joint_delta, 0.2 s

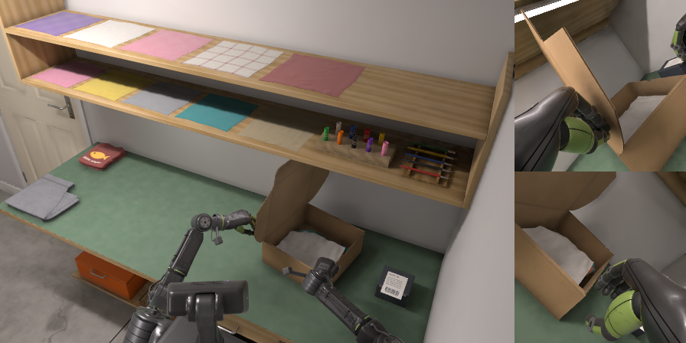R joints 75 29 -81 97 25 -70 72, 617 -71 166, 33 1 -94, 94 6 33, 39, tips 15 20 124, 21 74 125, 4 74 126, -12 74 122, -28 76 109. L joints 45 27 -7 76 73 -62 -40, 662 228 217, 43 -39 -81, -62 53 -58, 0, tips 14 -41 124, 21 -50 126, 4 -51 125, -13 -51 122, -28 -53 110. Torso joints 438. Base. Camera -433 -355 1384, 72 38 -58, 47 -89 0

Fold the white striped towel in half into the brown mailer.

R500500500499500501500499t500501500i500500500m500500500r500500500l500499500 L489491490531457524549500t500496498i500501499m500500500r500500500l500499500 B500500500
